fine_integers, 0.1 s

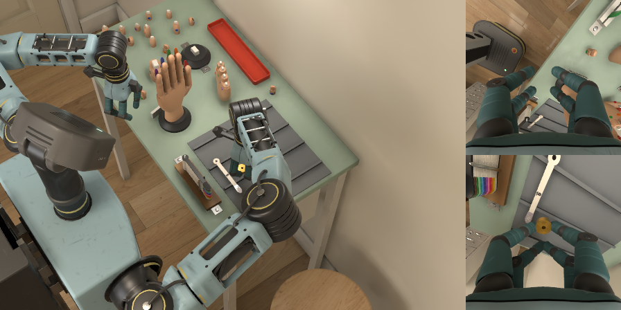R 477 25 847, -1 -7 -100, 91 42 -4, 17, tips 18 -16 130, 19 17 131, -19 5 130, -19 -5 130. L 319 335 900, 0 0 -100, 84 54 0, 23, tips 19 20 131, 19 -20 131, -19 -20 131, -19 19 131. Base. Camera -35 -615 2227, 31 43 -85, 80 -59 -1
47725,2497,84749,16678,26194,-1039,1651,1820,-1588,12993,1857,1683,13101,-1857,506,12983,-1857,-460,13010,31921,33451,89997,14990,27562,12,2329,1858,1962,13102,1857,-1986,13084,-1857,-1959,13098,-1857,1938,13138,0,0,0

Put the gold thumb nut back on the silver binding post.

46178,4272,86281,9992,29767,-931,178,1828,502,12025,1857,-1665,11114,-1857,-2379,10884,-1857,2444,10901,31917,33457,90006,14990,27560,15,2332,1858,1957,13105,1857,-1953,13092,-1857,-1907,13076,-1857,1927,13116,-16,-14,0
